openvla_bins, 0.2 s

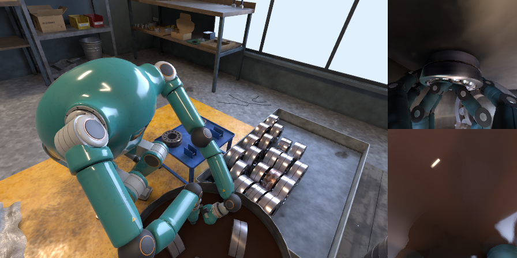R -12 427 921, -4 80 60, -19 -60 78, 0, tips 0 -5 143, 12 5 144, -12 4 144. L -17 433 925, -74 56 37, 7 61 -79, 91, tips 0 53 145, 12 -56 147, -12 -54 147. Base. Camera 1114, 5 -80 -60

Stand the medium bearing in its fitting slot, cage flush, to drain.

128 128 128 133 55 73 21 128 126 129 128 130 129 128 130 129 128 128 128 128 128 128 154 128 128 128 128 128 128 128 128 128 128 128 128
